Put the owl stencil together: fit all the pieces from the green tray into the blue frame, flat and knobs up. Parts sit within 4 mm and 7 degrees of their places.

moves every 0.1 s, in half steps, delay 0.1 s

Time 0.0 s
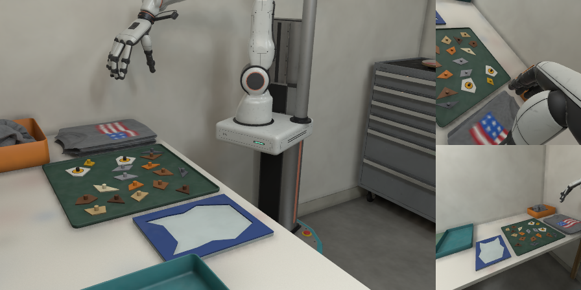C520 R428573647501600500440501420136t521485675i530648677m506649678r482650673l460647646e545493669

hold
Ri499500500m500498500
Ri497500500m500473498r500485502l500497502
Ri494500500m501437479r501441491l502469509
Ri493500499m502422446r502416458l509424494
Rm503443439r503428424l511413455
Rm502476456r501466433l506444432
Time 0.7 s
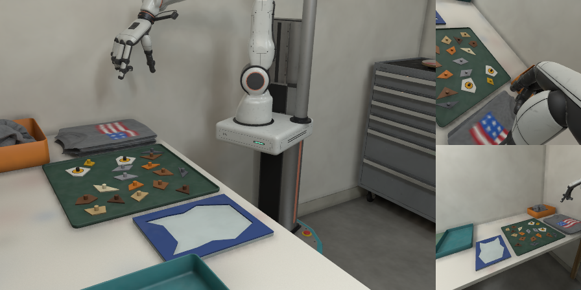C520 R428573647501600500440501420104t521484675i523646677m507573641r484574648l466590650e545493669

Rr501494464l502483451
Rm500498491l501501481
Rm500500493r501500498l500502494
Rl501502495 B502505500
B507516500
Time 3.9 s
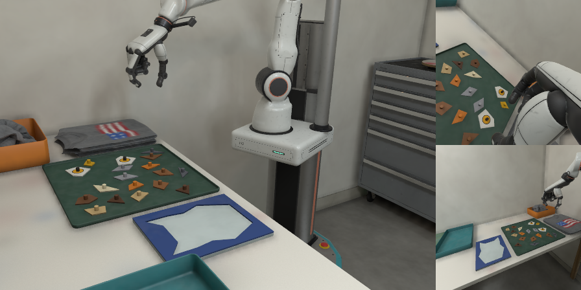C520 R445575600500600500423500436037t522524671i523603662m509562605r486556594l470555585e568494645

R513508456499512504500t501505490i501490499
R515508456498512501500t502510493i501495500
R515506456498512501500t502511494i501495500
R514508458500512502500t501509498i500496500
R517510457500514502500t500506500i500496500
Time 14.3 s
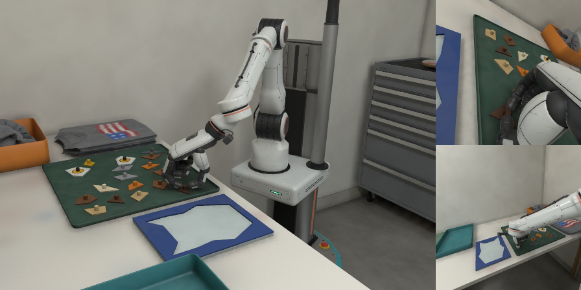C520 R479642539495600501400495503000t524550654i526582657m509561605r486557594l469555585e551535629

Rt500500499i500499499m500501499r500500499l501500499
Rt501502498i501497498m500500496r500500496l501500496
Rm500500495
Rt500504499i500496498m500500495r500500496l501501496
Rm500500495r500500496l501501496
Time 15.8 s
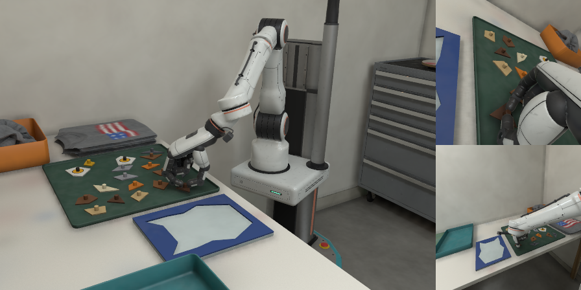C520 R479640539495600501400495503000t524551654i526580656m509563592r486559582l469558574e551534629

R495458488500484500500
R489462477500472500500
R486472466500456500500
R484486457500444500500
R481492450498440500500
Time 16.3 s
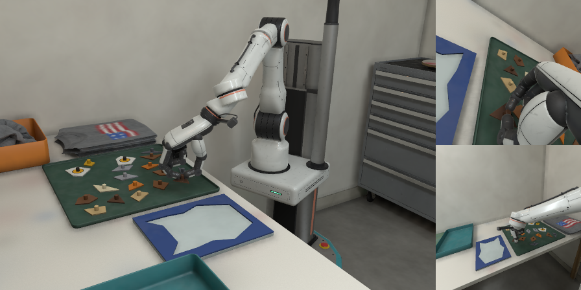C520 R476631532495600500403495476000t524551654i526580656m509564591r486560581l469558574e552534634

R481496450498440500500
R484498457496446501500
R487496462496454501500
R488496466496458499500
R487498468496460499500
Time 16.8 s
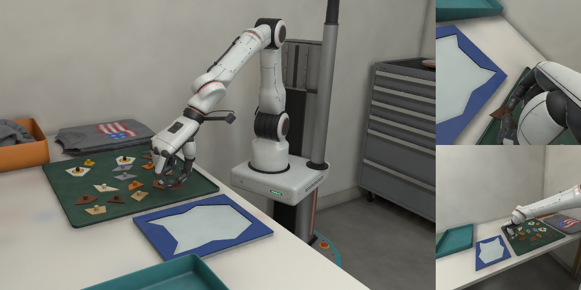C520 R472630520496600499428496431000t524551654i526580656m509564591r486560581l469558574e549534630

R487498470496462501500
R489498469496464499500
R490498467496462499500
R490500465498458500500
R491500463498456500500
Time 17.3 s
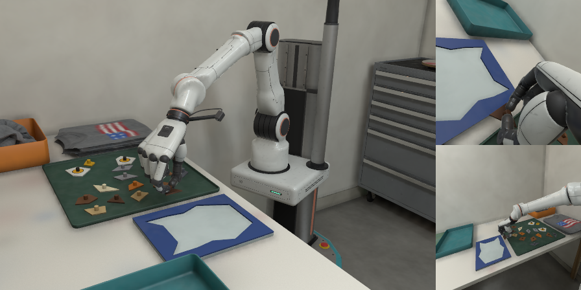C520 R469630510497600497458496409000t524551654i526580656m509564591r486560581l469558574e542537624

R489500460497454497500
R489502454497446497500
R488506448497440497500
R489510446499440498500
R490512448499444498500
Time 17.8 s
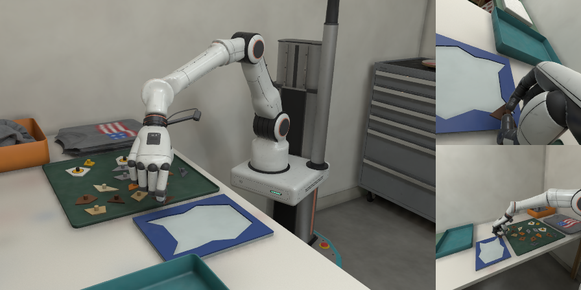C520 R466631497499600496508496400000t524551654i526580656m509564591r486560581l469558574e528545610

R493514459499454498500
R496512472497468497500
R498510483497482497500
R499506494499492498500
R500502500
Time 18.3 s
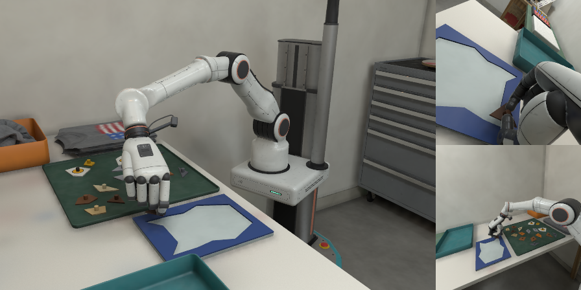C520 R465634488501600495539495408000t524551654i526580656m509564591r486560581l469558574e515559596

hold
hold
R504508501
R506516501
R506520501
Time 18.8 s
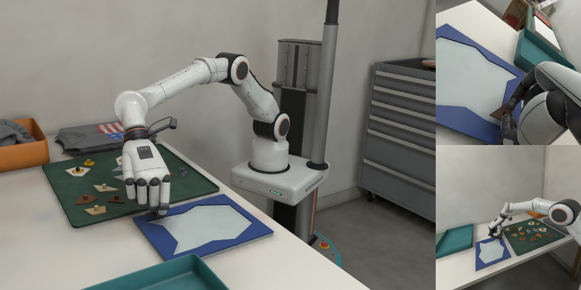C520 R465636488502600495540495408000t524551654i526580656m509564591r486560581l469558574e514560596

R506518501
R504516501
R500512502
R496506501
R493500502
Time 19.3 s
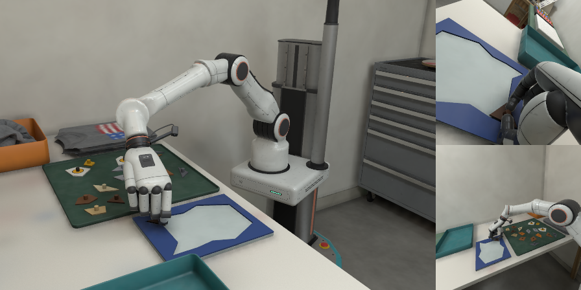C520 R466641488502600495540495408000t524551654i526580656m509564591r486560581l469558574e514560595

R493498502
hold
R498500501500498500500
hold
R500500502
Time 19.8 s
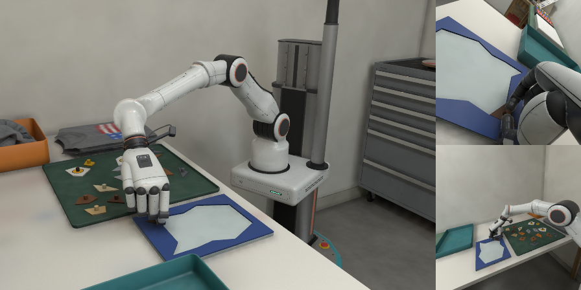C520 R464641488502600495541495409000t524551654i526580656m509564591r486560581l469558574e513561595

hold
hold
Rt500502499i500498499
R500496502t500499500i500499500
Ri500501500
Rt500498500i500502500
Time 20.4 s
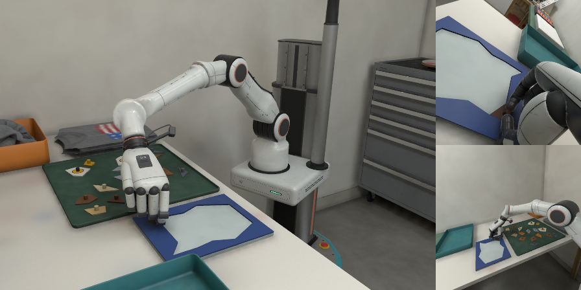C520 R464641488502600495541495409000t524550654i526580657m509564591r486560581l469558574e513562595

Rt500498500i500503500
R502496500t500497500i499503500
R502488500i499503500m500500501r500500501l500500501
R500480502i499503500m500499507r500499502l500499502
R497472505i500502500m500498510r500496505l501496505
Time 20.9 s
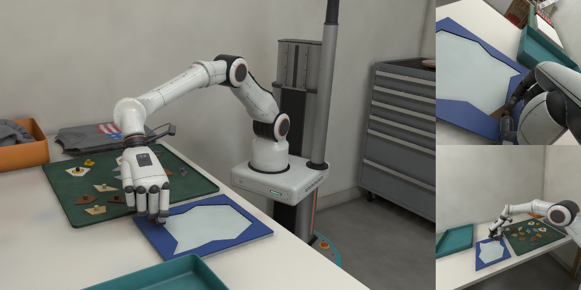C520 R464639488502600495541495409006t524547654i525585657m509564592r486560582l469558574e513561595

R494466509m500497507r500498509l501497505
R479462518m500498505r500499507l501498505
R461466532500502500500m500500503r500500506
R443476548m500500503l501500502
R432488560500502500500m500501503r500500503l501500503
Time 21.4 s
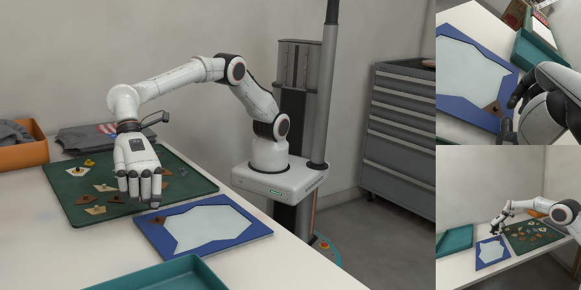C520 R458631493502600495540495408006t524547654i525586657m509561603r486557592l470555581e512561597

R426500568500504498500
R425508572
R429514571502502500500l500501501
R436520569502502500500
R451520558
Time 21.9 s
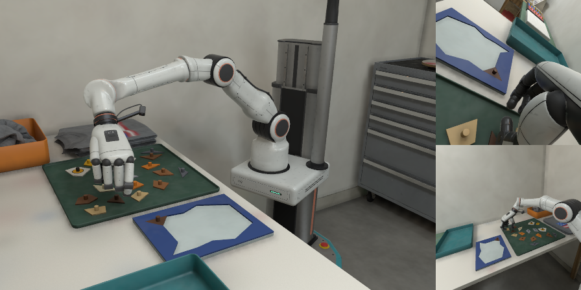C520 R438633512502600495538494408006t524547654i525586657m509561605r486557594l470555584e504563603

R464522545502502500500
R479516526
R491510512
hold
R501500502
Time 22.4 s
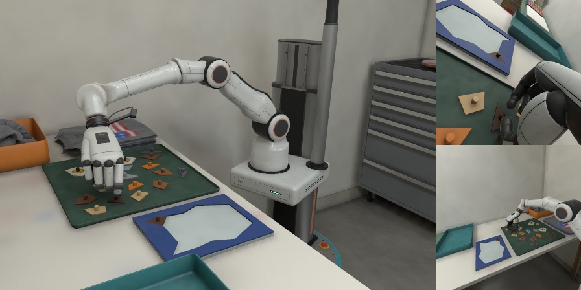C520 R430637520502600495537494407006t524547654i525586657m509561605r486557594l470556584e499565607

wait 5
R502496500
hold
hold
hold
R502506500
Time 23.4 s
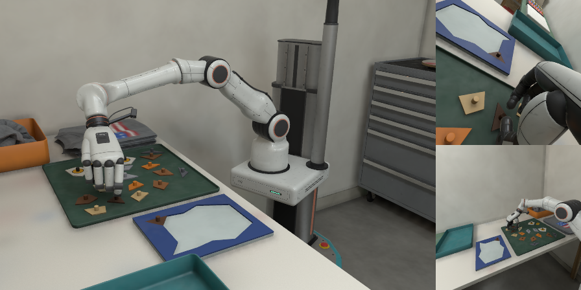C520 R430637520502600495537495407006t524547654i525586657m509561605r486557594l470556584e499565607

R502514500
R501518502
R501516502t500503500i500497500
R501512502t500505500i500495500
R502508500i500495500
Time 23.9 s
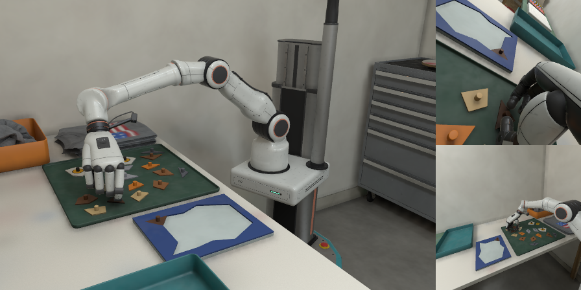C520 R431641520502600495537495407004t524548654i525585657m509561605r486557594l470556584e499565607

Rt500504500i500495500
Rt501499500i501495500
Rt500499500i500498499r500500499
Rt501502498i501497497m500500497r500500496l500501497
R501500502i500498498m500500495l501501496
R501500502t500505499i500497499r500500496
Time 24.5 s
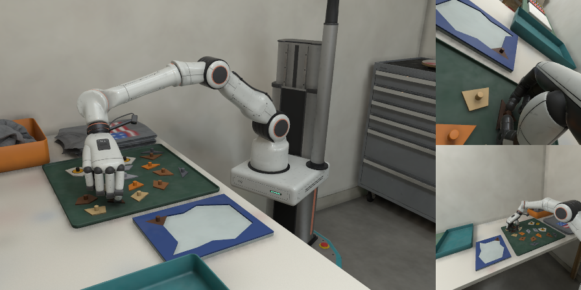C520 R431642520502600495537495407000t524550654i526580657m509561604r486557593l470556584e499565606

Rt500504499m500500495r500500496l501501497
Rm500500495r500500496l500501497
R500500500r500501496l500501497
Ri501496498m500500496r500501496l500501497
R502498500
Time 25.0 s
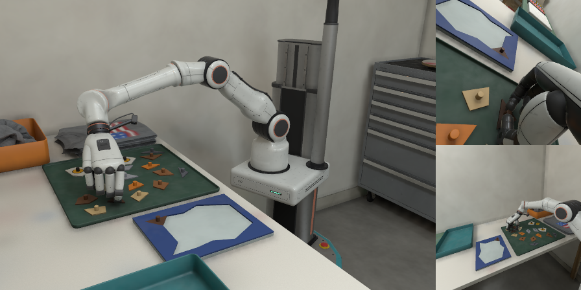C520 R431642520502600495537495407000t524551654i526580657m510561596r486557586l470558578e499565606

R501490502m500501497r499501497l500501497
R502480500
R503466497500504500500m500502498r499502498
R506458491500508500500
R516454475500518500500
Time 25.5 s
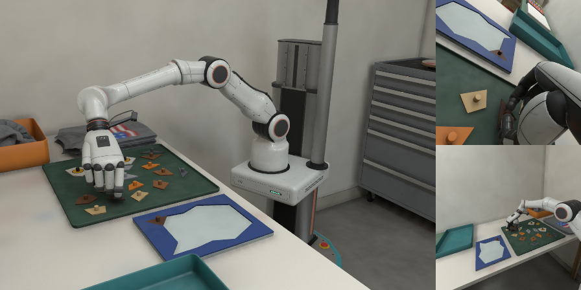C520 R431639520502600495535495407000t524551654i526580657m510563592r486559582l469559574e500564607

R529460456500530500500
R545472433500544500500
R556484421500556502500
R558492424499556504500
R553494435499550504500
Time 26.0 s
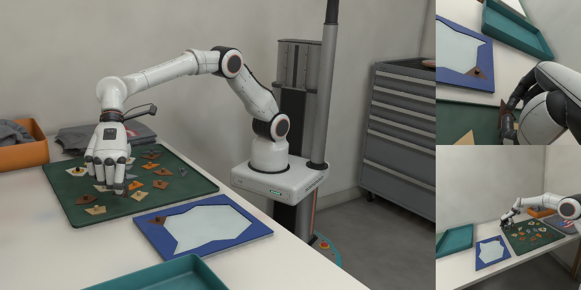C520 R439631506502600496502496400000t524551654i526580657m510564591r485560582l469559574e512555606

R552498439497546503500
R549498444497540503500
R547496450499538504500
R547496452500536502500
R547498452500536502500
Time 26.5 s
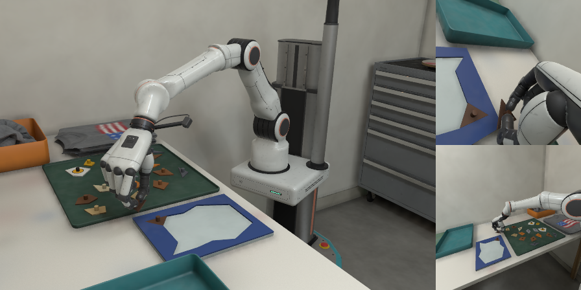C520 R452630489499600497460496408000t524551654i526580657m510564591r485560582l469559574e525549604

R546502454499536504500
R548502454499536504500
R550500455500536502500
R555504452501538502500
R568510442501546502500
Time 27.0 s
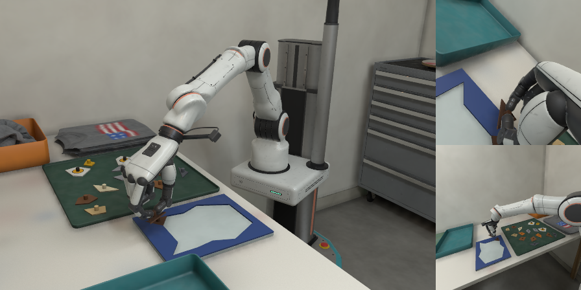C520 R465631476497600496431495427000t524551654i526580657m510564591r485560582l469559574e533550597

R572514439501550502500
R566516448501546502500
R550516463501536502500
R532512479501520502500
R516508492502508500500
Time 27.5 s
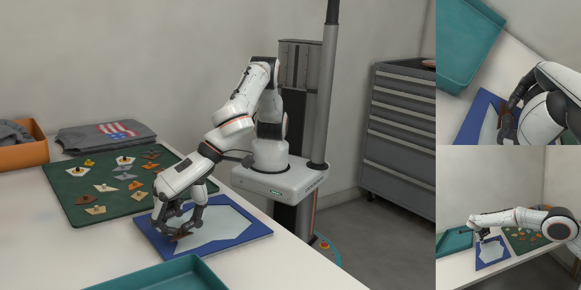C520 R481634462495600498408495462000t524551654i526580657m510564591r485560582l469559574e540561580

R504502499
hold
hold
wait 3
R497498503
hold
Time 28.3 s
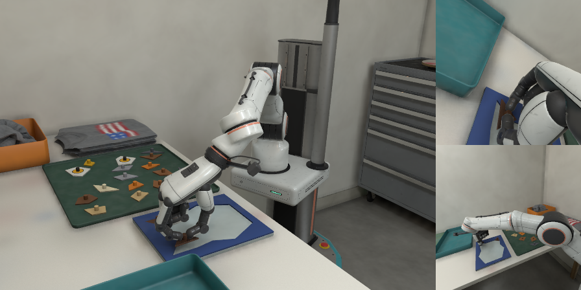C520 R483635460495600499406495465000t524551654i526580657m510564591r485560582l469559574e541564578

hold
hold
R501504502500502500500
R501512502500504500500
R502516500500504500500
R500514502500504500500
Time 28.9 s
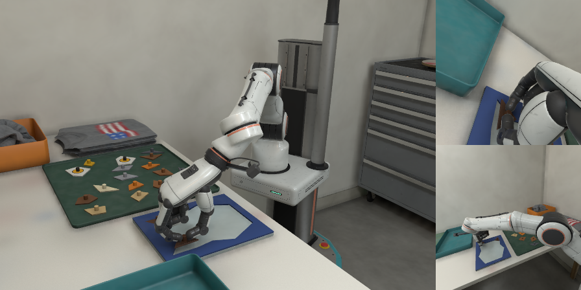C520 R483637461495600499406495467000t524551654i526580657m510564591r485560582l469559574e541565577

R500512502
R500508502
R498504500
R495500497
R495498497
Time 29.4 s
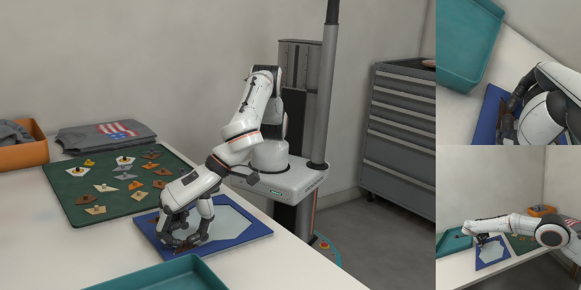C520 R483640460495600500405495468000t524551654i526580657m510564591r485560582l469559574e541566576

R497498497
hold
R500500502
hold
hold
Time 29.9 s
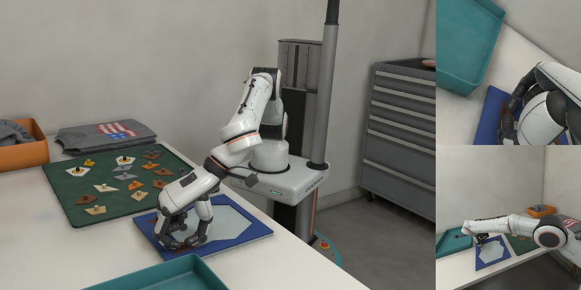C520 R482641459495600500405495468000t524551654i526580657m510564591r485560582l469559574e541567575

Rt502504499i500497499
hold
Rt501503499i500498499
Rt500501499i500499499
R500496502t499499500i501500500
Rt500498500i500501500
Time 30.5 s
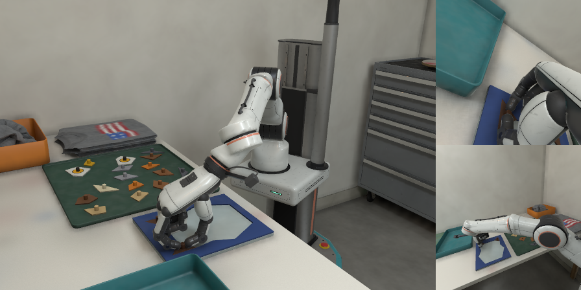C520 R482641459495600500405495468000t524551654i526581657m510564591r485560582l469559574e541567575

Rt500498500i500502500
Rt500497500i499503500
R500494502t500497500i500503500
R500488502t500498500i499504500m500499505r500499503l501498503
R499482504m499499508r500500505l500498505
